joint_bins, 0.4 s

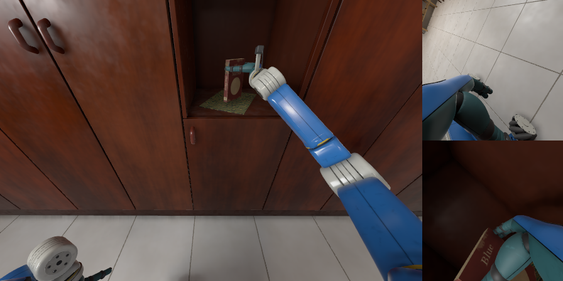R joints 67 39 -27 86 14 -50 134, 794 -107 917, 71 70 2, 70 -71 0, 96, tips 15 -19 119, 21 105 124, 4 105 126. L joints -31 57 1 132 -114 101 10, 224 347 362, 29 -30 -91, 93 -14 34, 96, tips 15 12 123, 21 -106 124, 4 -106 125. Torso joints 190. Base. Head 0 34. Camera 141 1 999, 82 0 -57, 0 -100 0

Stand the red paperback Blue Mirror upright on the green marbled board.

127 128 128 128 127 129 128 249 128 128 128 128 128 128 128 128 128 128 128 128 128 128 128 128 255 128 128 128 128 128 128 128 128 128 128 128 128 128 128 128
